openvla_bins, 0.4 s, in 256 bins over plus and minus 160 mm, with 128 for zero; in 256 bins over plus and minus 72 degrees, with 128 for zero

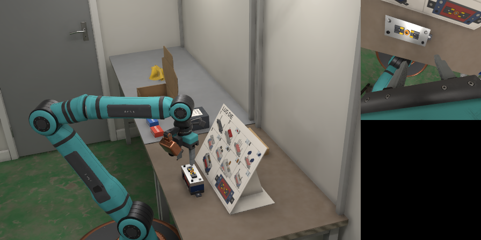R 21 154 1742, 6 89 46, 71 28 -65, 60. Base. Camera 1108, -6 -89 -46

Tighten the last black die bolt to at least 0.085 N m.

done
